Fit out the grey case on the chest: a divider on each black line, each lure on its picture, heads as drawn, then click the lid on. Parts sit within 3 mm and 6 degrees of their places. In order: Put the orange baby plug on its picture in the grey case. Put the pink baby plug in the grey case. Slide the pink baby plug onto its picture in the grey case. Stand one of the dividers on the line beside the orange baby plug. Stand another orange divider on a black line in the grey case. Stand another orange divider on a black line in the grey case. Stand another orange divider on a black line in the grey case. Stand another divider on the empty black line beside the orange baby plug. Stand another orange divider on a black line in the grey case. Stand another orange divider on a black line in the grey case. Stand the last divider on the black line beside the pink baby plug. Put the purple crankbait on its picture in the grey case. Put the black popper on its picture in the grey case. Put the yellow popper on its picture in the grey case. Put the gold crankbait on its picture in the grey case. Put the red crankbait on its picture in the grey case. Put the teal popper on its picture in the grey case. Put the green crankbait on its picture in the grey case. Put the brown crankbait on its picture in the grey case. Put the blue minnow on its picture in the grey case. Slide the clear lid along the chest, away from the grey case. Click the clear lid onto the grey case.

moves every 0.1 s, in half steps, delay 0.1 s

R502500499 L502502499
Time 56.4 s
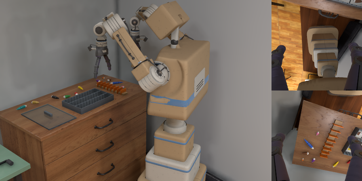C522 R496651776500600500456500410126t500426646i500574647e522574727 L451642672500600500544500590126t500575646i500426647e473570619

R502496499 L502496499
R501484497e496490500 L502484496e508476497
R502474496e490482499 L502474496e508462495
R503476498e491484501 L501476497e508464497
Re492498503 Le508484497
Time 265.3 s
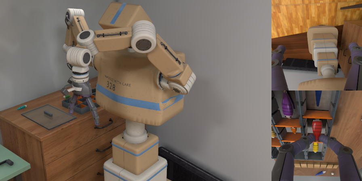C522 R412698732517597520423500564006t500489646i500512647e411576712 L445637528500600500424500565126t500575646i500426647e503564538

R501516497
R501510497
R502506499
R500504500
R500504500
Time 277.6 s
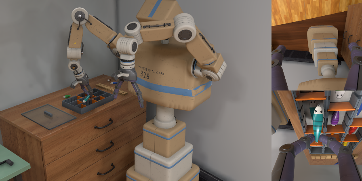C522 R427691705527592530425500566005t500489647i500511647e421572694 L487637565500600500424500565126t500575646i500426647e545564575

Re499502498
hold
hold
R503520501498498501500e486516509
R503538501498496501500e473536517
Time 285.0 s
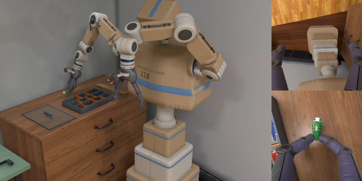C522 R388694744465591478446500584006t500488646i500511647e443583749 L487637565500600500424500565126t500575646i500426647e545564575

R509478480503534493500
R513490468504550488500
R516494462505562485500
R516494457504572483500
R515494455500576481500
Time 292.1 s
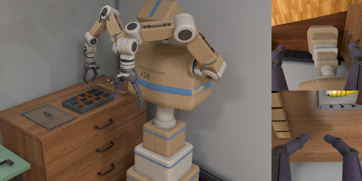C522 R422692778495600507417499444031t500476646i500523647e460581756 L487637565500600500424500565126t500575646i500426647e545564575

R552506602495568496500
R555506600496568498500
R558508600496570498500
R561508597496568500500
R560510588496564500500
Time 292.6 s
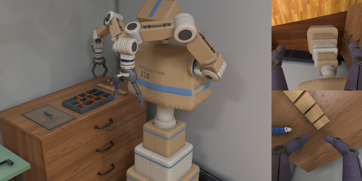C522 R436694803500600502400500501031t500476646i500523647e465593763 L487637565500600500424500565126t500575646i500426647e545564575

R552510571497552499500
R540512555500540500500
R527510535500526500500
R511504514
hold
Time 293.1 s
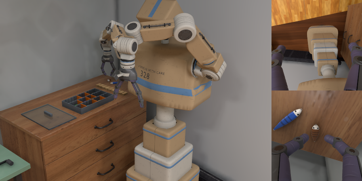C522 R447696818500600499408501539031t500476646i500523647e465604766 L487637565500600500424500565126t500575646i500426647e545564575

hold
R504526500
R507550500501498502500
R504548502503496501500
R503534501
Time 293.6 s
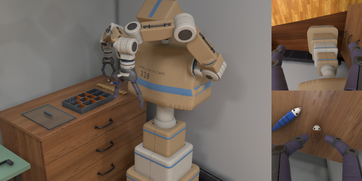C522 R447703818500600500408500538031t500476646i500523647e465610766 L487637565500600500424500565126t500575646i500426647e545564575

R502520499
R502514499
hold
hold
hold
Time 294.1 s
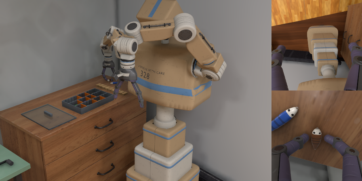C522 R447707818500600500407500537031t500476646i500523647e464612767 L487637565500600500424500565126t500575646i500426647e545564575

Rt500506500i500494500
Re501510502
Rt500506500
Rt500506500i500494500
Rt500506500i500494500
Rt500501500i500499500
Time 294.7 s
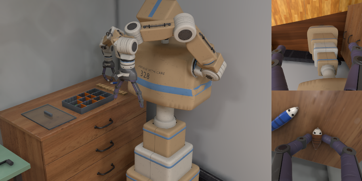C522 R447707818500600500407500537017t500484647i500517648e465613767 L487637565500600500424500565126t500575646i500426647e545564575

R502502499t500503498i500494497
Ri500494497
Rt500506498i500492498
Ri500493499
hold
hold
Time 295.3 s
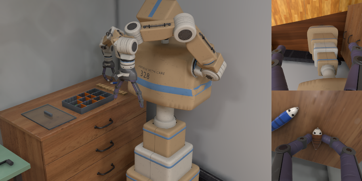C522 R447707818500600500407500537016t500484646i500516647e465613767 L487637565500600500424500565126t500575646i500426647e545563575

hold
hold
R502494499
R502486499
R503470501
R501454497
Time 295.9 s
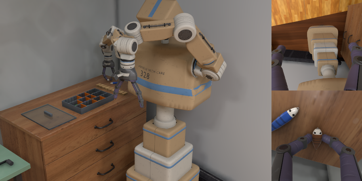C522 R447704818500600500407500537016t500484646i500517648e465610767 L487637565500600500424500565126t500575646i500426647e545564575

R494452480498504501500
R486458459498508501500
R477474437500512500500
R469492420500516500500
R463500410498516501500
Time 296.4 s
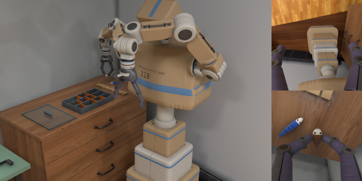C522 R442694805500600501411500545016t500484646i500517648e472597765 L487637565500600500424500565126t500575646i500426647e545563575

R462502406498518501500
R462500406498518501500e508484495
R463498407498518501500
R465500411497516499500
R469504420497514499500
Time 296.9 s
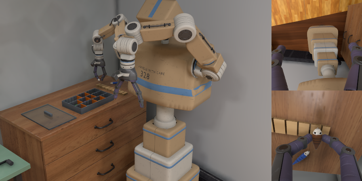C522 R432694783500600501419499558016t500484646i500517648e474594764 L487637565500600500424500565126t500575646i500426647e545564576

R475510438498512501500
R483512454500510500500
R493510474
R498504489498500501500
hold
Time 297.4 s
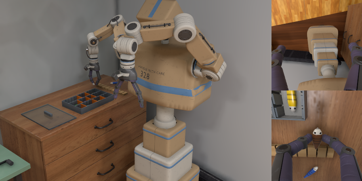C522 R427696770500600501424500564016t500484646i500517648e471595764 L487637565500600500424500565126t500575646i500426647e545564575

hold
R501526502
R503548501
R503548501
R503536501
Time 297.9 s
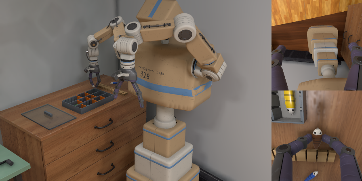C522 R427702770500600500423500564016t500484646i500517648e470600766 L487637565500600500424500565126t500575646i500426647e545564575

R503524501
R502514499
R502508499
R503504501t500504499i500492497
R503504501
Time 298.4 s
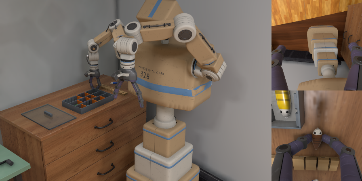C522 R427707770500600500423500564016t500484646i500517647e469602766 L487637565500600500424500565126t500575646i500426647e545564575

hold
hold
Rt500502500i500496499
Rt500499500i500499500
Rt500498500i500502500
Rt500496500i500504500
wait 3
Rt500497501i500503501
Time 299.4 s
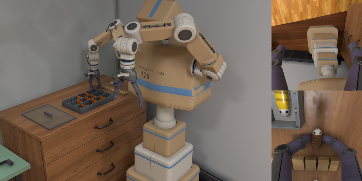C522 R427707770500600500423500564021t500481646i500519647e469602766 L487637565500600500424500565126t500575646i500426647e545564575

R503498501
R503490501i500503501
R502474499t500499500i500501500
R502454499t500501499i500499499
R507452503493502507500i500498499
R513470513478502518500e554482499
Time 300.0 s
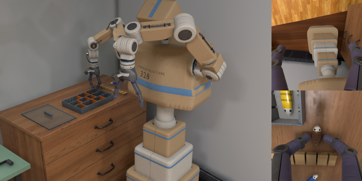C522 R427700770499600500424500564024t500479646i500520647e473597765 L487637565500600500424500565126t500575646i500426647e545564575

R517486520468500525500t500501500e535456488
R519496523464500530500i500499500e508448483
R522500524462500533500e510480494
R520502521472498527500e517510504
R513502509487498513500
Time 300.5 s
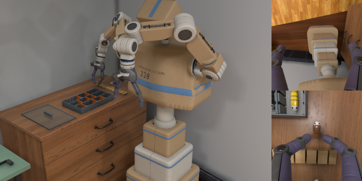C522 R431696775476593471424500565022t500481646i500519647e478592764 L487637565500600500424500565126t500575646i500426647e545564575

R506500501
hold
Rt500502500i500499500
R502518499500502500500t500503499i500496499
R501540497500506500500t500507497i500490496
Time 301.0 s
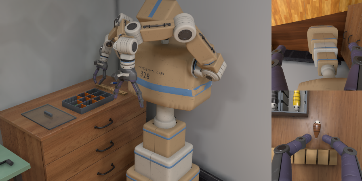C522 R431698775473591468424500565019t500482646i500518646e479593764 L487637565500600500424500565126t500575646i500426647e545564575

R500548496500506500500t500501500i500499500
R501540497500504500500t500498501
R502526499
R503516498
R502508499
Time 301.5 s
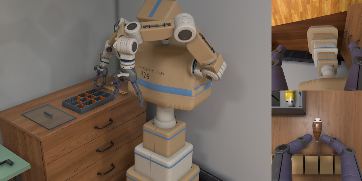C522 R431706775472591468426500567017t500482646i500516646e479600766 L487637565500600500424500565126t500575646i500426647e545564575

hold
hold
Rt500505500i500496500
hold
Rt500505500i500495500
Rt500505500i500495500
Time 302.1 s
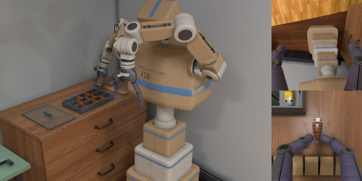C522 R431707775472591468426500567010t500486646i500513646e478600766 L487637565500600500424500565126t500575646i500426647e545564575

Rt500505500i500495500
Rt500501500i500499500
Rt500504498i500495497
Ri500493496
Rt500505498i500493497
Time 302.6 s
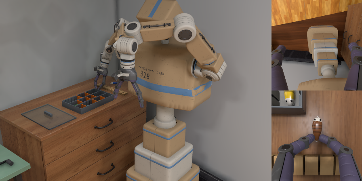C522 R431707775472591468426500567006t500488646i500511646e478600766 L487637565500600500424500565126t500575646i500426647e545564575

Ri500495499
hold
hold
Ri500494498
hold
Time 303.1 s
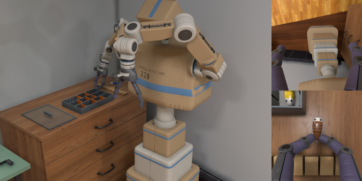C522 R431707775472591468426500567006t500489646i500511647e478600766 L487637565500600500424500565126t500575646i500426647e545564575

hold
R502496499
R502486499
R502470499
R503452501e504456488
R503430501e491434478
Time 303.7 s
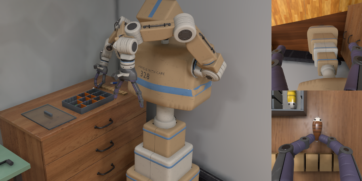C522 R431700775472591469426500567006t500489646i500511647e479594765 L487637565500600500424500565126t500575646i500426647e545564575

R502422499e478424469
R501450497e482450476
R502482499
hold
hold
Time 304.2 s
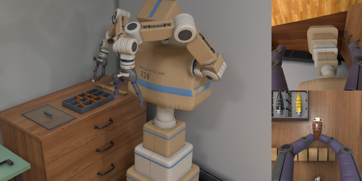C522 R431689775472591469426500567006t500489646i500511647e476584760 L487637565500600500424500565126t500575646i500426647e545564576

B500501500
B504508500
B510521500
B516534501
B521544501
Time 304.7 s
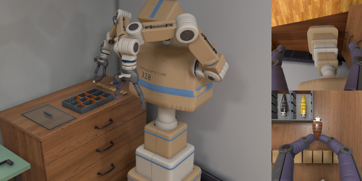C522 R435689766472591468426500567006t500489646i500511647e480584752 L491637557500600500424500565126t500575646i500426647e549564567

B523548501
B523547501
B520542501
B515531501
B507516501
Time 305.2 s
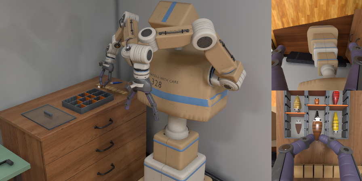C522 R445689741472591469426500567006t500489646i500511647e490584728 L503637532500600500423500564126t500575646i500426647e559564544

hold
hold
hold
hold
hold
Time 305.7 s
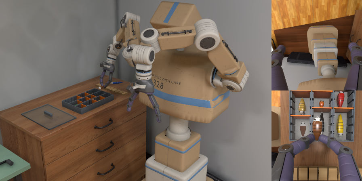C522 R445689741472591468426500567006t500489646i500511647e490584727 L503637532500600500423500564126t500575646i500426647e560564543

R502500499
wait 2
R504500491509500492500
R506498480522500482500
R507498470534498472500
R510502463542498462500
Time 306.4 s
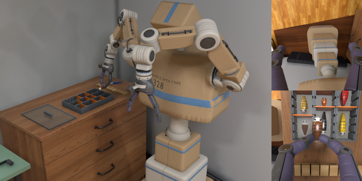C522 R446689737488598486425500566006t500489646i500511647e482576721 L503637532500600500423500564126t500575646i500426647e560564543

R511506458547498459500
R514510458546498460500
R513510468535498469500
R509510480523498481500e453510478
R505506490512500490500e481510496
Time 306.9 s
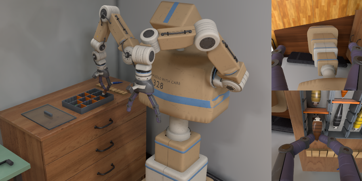C522 R450691730515597518424500565006t500489646i500511647e459571708 L502637532500600500423500564126t500575646i500426647e560564543

hold
hold
hold
R501520502500496500500
R500538504500494500500
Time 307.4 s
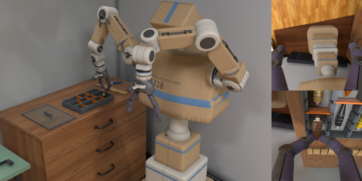C522 R450692729517597520424500565006t500489646i500511647e458573708 L503637532500600500423500564126t500575646i500426647e560564543

R499542503
R499536498499498503500
R501524497
R501514497
R502508499500498500500
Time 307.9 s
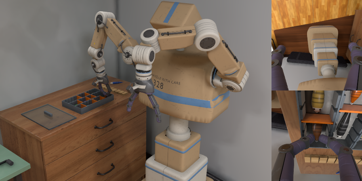C522 R449700729516597520422500563006t500489646i500511647e454579711 L503637532500600500423500564126t500575646i500426647e560564543

hold
R500504500
hold
hold
Rt500502499i500497499
Rt500501500i500501500
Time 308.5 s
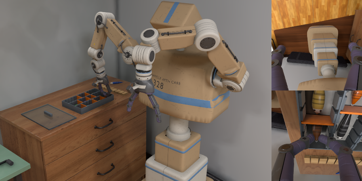C522 R449701729516597520422500562006t500488646i500510646e454580711 L503637532500600500423500564126t500575646i500426647e560564543

Rt500498500i500502500
Rt500497500i500504500
hold
hold
R501500502
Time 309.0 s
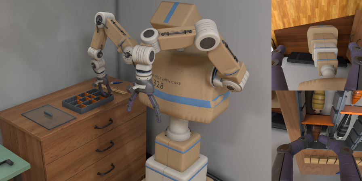C522 R449701729516597520422500562009t500485646i500510645e454580711 L503637532500600500423500564126t500575646i500426647e560564543

R503496501i500505502
R503482501i500505502
R502464499i500505502
R502462499i500501500
R503482501i500499500
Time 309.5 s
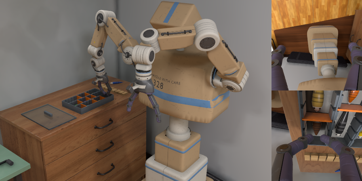C522 R449695729516597520422500562014t500485646i500516647e457575709 L503637532500600500423500564126t500575646i500426647e560564543

hold
hold
hold
B497498500
B489492499
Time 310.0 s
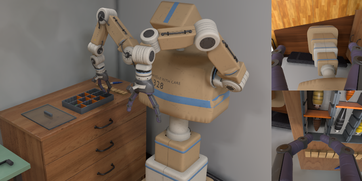C522 R449694730516597520422500562013t500485646i500514647e457574709 L503637532500600500423500564126t500575646i500426647e560564544

B478484499
B470479499
B469479499
R502500499 B474481498
B483487499
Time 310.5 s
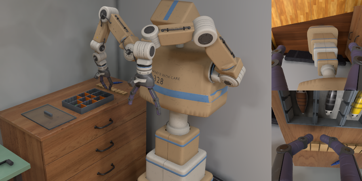C522 R451694748516597520422500563013t500485646i500514647e459574727 L504637550500600500424500565126t500575646i500426647e561564561

hold
hold
hold
hold
hold
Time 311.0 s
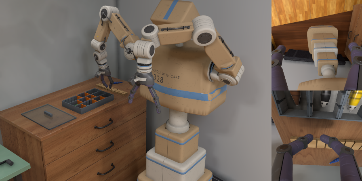C522 R451694750516597520422500563013t500485646i500514647e459574729 L504637552500600500424500565126t500575646i500426647e561564563

hold
hold
R510494524497508502500t500498500i500503500
R519488552494518506500
R526488578494526509500
R531492594492530510500
